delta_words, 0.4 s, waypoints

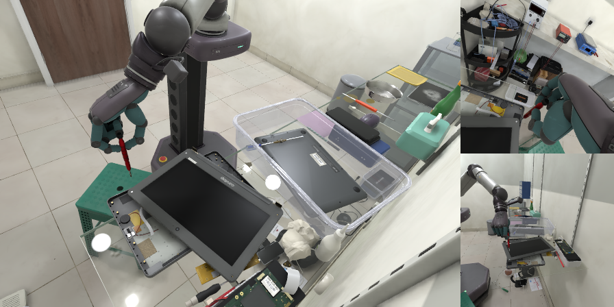R -169 360 350, 5 98 -18, -86 -5 -51, 1, tips 18 34 107, 19 55 108, 7 45 63, -10 43 57, -22 42 51. Camera 503, 8 70 71, 99 -12 0

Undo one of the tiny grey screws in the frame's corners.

R left 1 down 11 near 4 tipnear 1 cw 15 tipleft 3 close 1t501504498i501495497m500500500r500500500l500500500
